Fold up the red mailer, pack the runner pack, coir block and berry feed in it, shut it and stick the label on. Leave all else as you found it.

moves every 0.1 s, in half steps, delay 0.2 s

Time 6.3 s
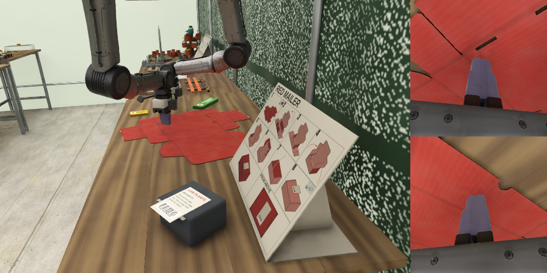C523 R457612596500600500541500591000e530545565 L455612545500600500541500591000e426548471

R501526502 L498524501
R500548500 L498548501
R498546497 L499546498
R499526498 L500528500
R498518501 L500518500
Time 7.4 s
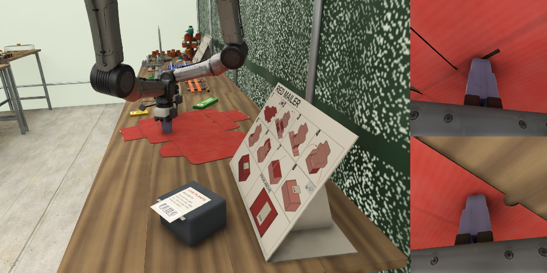C523 R457620595500600500541500591000e527546565 L455620545500600500541500591000e428547472

R499508498 L499508498
R499506496500504500500 L492508496500504500500e487500500
R498506491500508500500 L483508491500508500500e479498496
R495508484500514500500 L468508485500514500500
R495508474500520500500 L453508479500518500500
R492508468498522501500 L449508474498520501500
R494508464498522501500 L448508472498520501500
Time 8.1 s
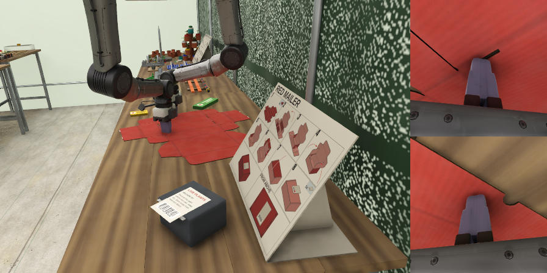C523 R457620595501600500545500589000e526546563 L453620545500600501546499589000e425547472

R494506464498522501500 L452508474498522501500
R496508462500522500500 L452508474498522501500
R495506461500522500500 L451508473498522501500
R495508458498524501500 L451508473500524500500
R497508457498524501500 L451508473500524500500
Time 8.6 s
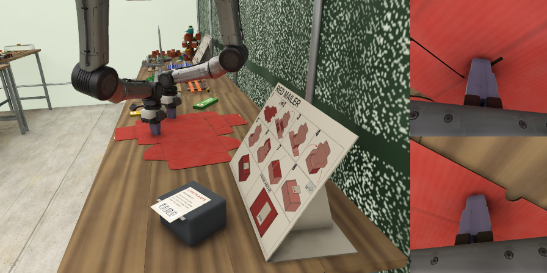C523 R455620589500600500561499579000e525548556 L442620540500600500561500579000e416546467

R497508454498526501500 L450508476498524501500
R500508452500526500500 L450508476498526501500e455486492
R500508449500528500500 L449508474498528501500
R501508446498530501500 L449508474498528501500
R504508446498530501500 L454508477498530501500
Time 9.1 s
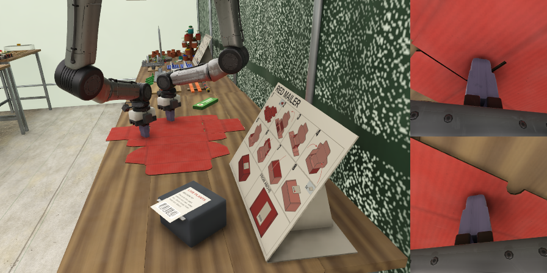C523 R455620580500600501576500565000e524548546 L432620536501600501577499564000e406544463

R508508448499530498500 L460508481498530501500
R508508448499532498500 L462508484498530501500
R512508447498532501500 L466508486498530501500
R514506450498530501500 L471508489498530501500
R515506458500526500500 L478508492498526501500
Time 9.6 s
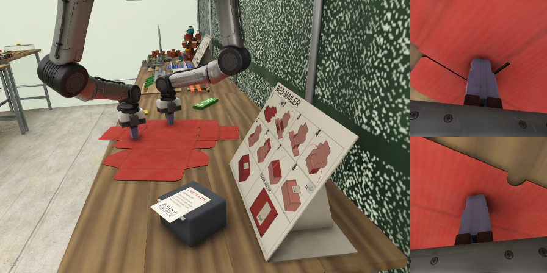C523 R456620569501600500590499543000e524547533 L422620532501600500591499542000e397541461

R512508467499520498500 L483508495500520500500
hold
R506506488 L493508495
hold
hold
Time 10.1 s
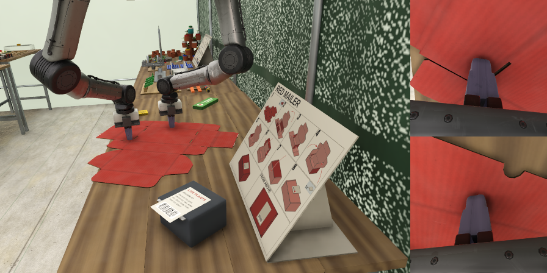C523 R458620561500600500597500525000e524545523 L418620532501600500597499524000e392538462

hold
hold
R503506495e519504531
Re535508561
R502506496500500500500e539508582
Re534504585
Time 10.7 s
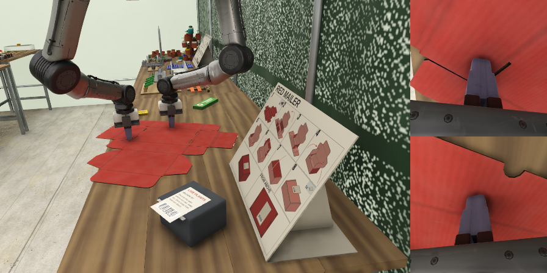C523 R458620561500600500597500524000e526545525 L418620532501600500597499524000e392538462

Re528500587
R502506496e521498588
Re514496589
Re508494588
Re501490586
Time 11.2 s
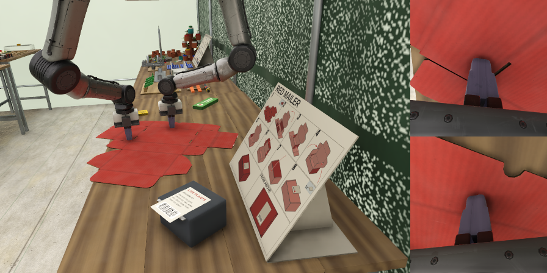C523 R458620561500600500597500524000e533546546 L418620532501600500597499524000e392538462

R503506495e496488582 L496508495498500501500
R507506489497506500500e500492551 L496508498498504501500
R510506484497512500500e506498511 L493508501498512501500
R516506472499520498500e513500477 L491508507501522502500
R523506464500528500500e519500462 L490508513500530500500
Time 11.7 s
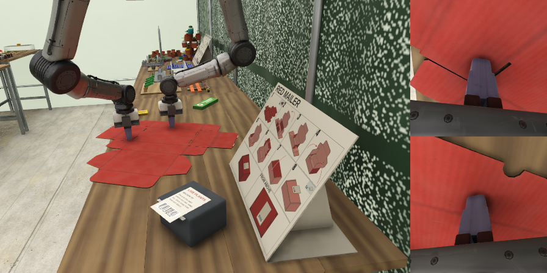C523 R458620561500600500597500523000e534544565 L418620532501600500597499523000e392538462

R525506460499534498500 L491508517500532500500
R523506459499534498500 L492508519500534500500
R521506458500534500500 L495508519500534500500
R519506457499534498500 L497508522500534500500e493490536
R516508459499534498500 L501508524500534500500
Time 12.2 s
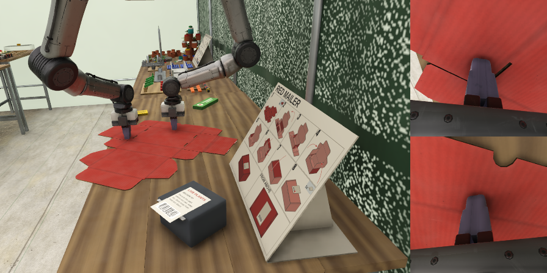C523 R462620554500600500600500499000e538544557 L415620534500600500600500499000e389536467

R515506458497534500500 L504508525500536500500
R514506456498536501500 L507508522500536500500
R511506456500536500500 L507508522500534500500
R508506455499534498500e500496449 L509508521500534500500
R507506457497534500500e500496452 L512508521500534500500
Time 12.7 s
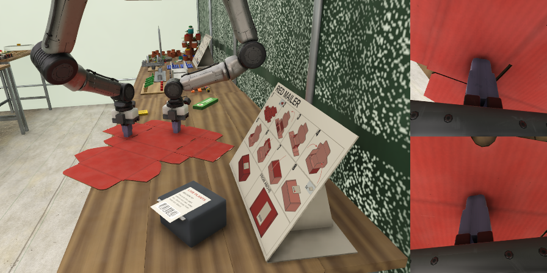C523 R465620544500600500595500469000e541544544 L415620540500600500595500469000e388534474

R505506458498534501500e499494450 L515508522500534500500
R504506456500534500500 L517508522500534500500
R503506455497534500500 L520508522500534500500
R499506457497536500500 L520508520500534500500
R498506458497536500500 L523508520499534498500
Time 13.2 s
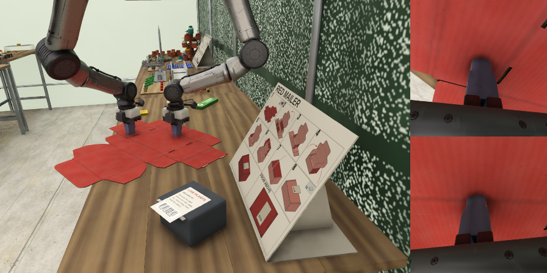C523 R466620534500600501582501443000e541542531 L416620545500600500582500442000e388532481

R497506457498534501500 L526508517500534500500
R495506461498534501500e485490456 L526508517500534500500
R492506461498534501500e482490458 L527508515500534500500
R490506462498534501500e482494468 L528508513500534500500
R492506463498534501500e482496471 L531508511500532500500
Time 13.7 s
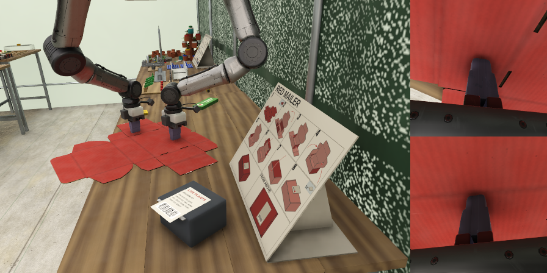C523 R464620525500600501561500421000e538540517 L420620550500600500561500421000e390530488

R491506466498532501500 L531508511500532500500
R488506469498532501500 L530508509499530498500
R489506473498528501500e480494475 L528508506499526498500
R491506479498520501500e488500491 L524508504500520500500
R496506488498512501500e493502501 L518508501500512500500
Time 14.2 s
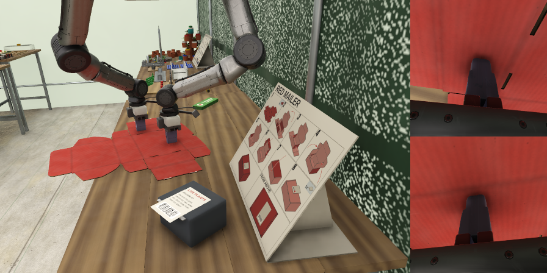C523 R461620518500600501537500407000e534537508 L426620554500600500536500407000e393529494

Re496502501
hold
R500506497
L506506495500500500540
R502486499498498501500 L505488493500498500540
R501464502498494501500 L502464486499496498540e467486490
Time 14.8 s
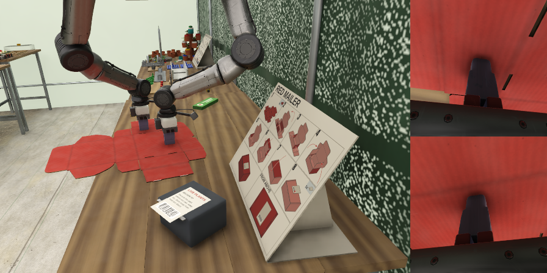C523 R460620515500600500527500404000e533537507 L428620555500600500527500404000e395529496

R501460512500470500500 L483456462500480500540
R500474526501440502500e524518560 L461466434500462500540
R502486532500422500500e522526587 L452480413500450500540
R506492533500418500500e519526595 L455486408500448500540
R504492535500418500500e512522593 L466490412500446500540
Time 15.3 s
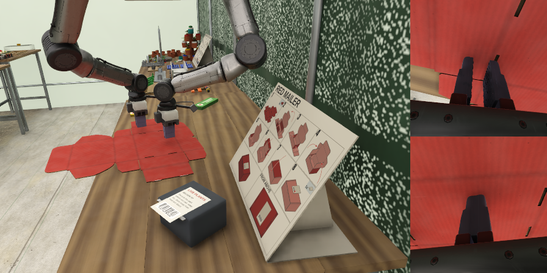C523 R460614517500600500547500412000e536538511 L426613548500600500540500408022e385527489

R504494535500418500500e509518595 L480494414499444498540
R504494535500418500500e505514593 L506500417499436498540
R504494535500420500500e500512594 L525506422498426501536
R503492536500420500500e496508595 L545510424498420501500
R500494538500418500500e489506595 L554512427500418500500
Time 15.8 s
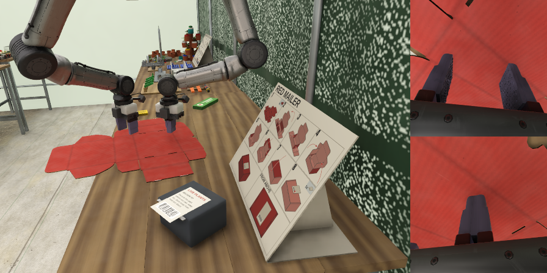C523 R461612526500600500594500466000e540543535 L419611525500600500579500439067e378529464

R488496543500418500500e477504594 L558512429500416500500
R477498546500418500500e465502591 L558514429500418500500
R467498552500418500500e455498591 L558514429500418500500
R459500558500420500500 L558512431500420500500
R450502562500420500500 L540508451500444500500
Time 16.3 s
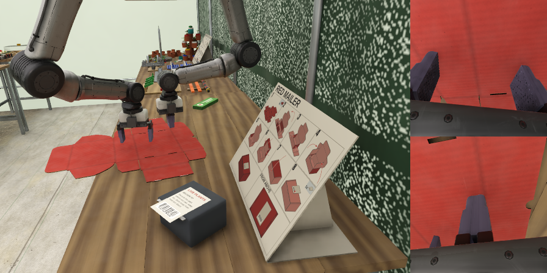C523 R460610536500600500593500538000e536545559 L432613506500600500600500507094e390537443

R445504563500418500500 L517504479500476500500
R441504564500418500500
R440504563500418500500
R437508547500418500500
R431512532500418500500
